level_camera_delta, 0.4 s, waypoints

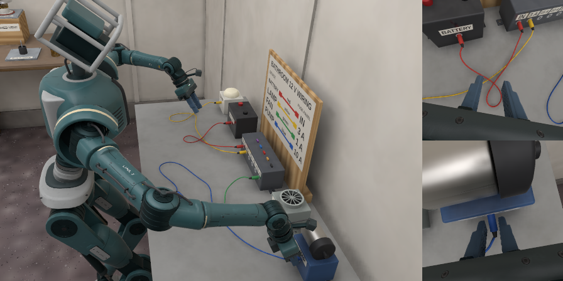R 266 903 743, 40 91 9, 21 1 -98, 21. L -37 804 1455, 51 84 -18, -31 -2 -95, 32. Base. Camera 957, 2 56 83, 100 -3 0

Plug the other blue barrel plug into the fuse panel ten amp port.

R497495499500500500503 L499501494500500500500
